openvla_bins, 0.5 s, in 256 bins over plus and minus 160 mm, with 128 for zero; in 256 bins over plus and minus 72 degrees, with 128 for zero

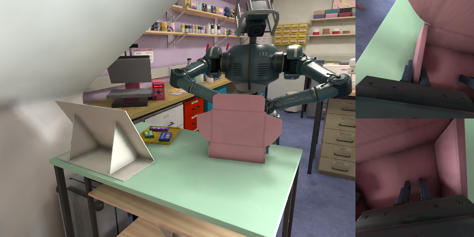R 233 140 1167, -4 99 11, -94 -7 33, 23. L 384 142 1106, -16 95 -27, -95 -7 31, 14. Base. Camera 484, -2 -96 -28

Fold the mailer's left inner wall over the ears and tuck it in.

128 128 128 128 128 128 54 128 130 128 128 128 128 36 128 128 128
